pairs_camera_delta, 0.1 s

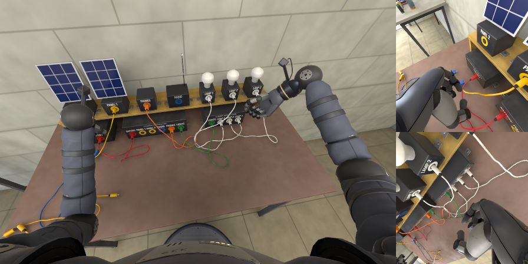R 182 -93 605, -95 29 10, 20 35 91, 7, tips 18 31 106, 18 63 108, 6 44 74, -10 41 66, -21 39 59. L -395 11 614, 16 25 95, 98 -16 -13, 8, tips 18 -30 106, 18 -63 108, 6 -43 73, -10 -41 64, -22 -40 56. Base. Head 0 53. Camera 656, 0 -61 -80

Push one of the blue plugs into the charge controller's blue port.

R: position x=+0 y=+0 z=+0 rotation rx=+0.0 ry=+0.1 rz=+0.0 grip=+1 thumb thumb_x=+0 thumb_y=+0 thumb_z=+0 index index_x=+0 index_y=+0 index_z=+1 middle middle_x=+0 middle_y=+0 middle_z=+0 ring ring_x=+0 ring_y=+0 ring_z=+0 little little_x=+1 little_y=+0 little_z=+0 | L: position x=-29 y=+42 z=+6 rotation rx=-0.6 ry=-0.2 rz=+5.5 grip=+1 thumb thumb_x=+0 thumb_y=+0 thumb_z=-1 index index_x=+0 index_y=+0 index_z=+0 middle middle_x=+0 middle_y=+0 middle_z=+0 ring ring_x=+0 ring_y=+0 ring_z=+1 little little_x=+0 little_y=+0 little_z=+2 | base forward=+0 left=+0 turn_left=+0.0
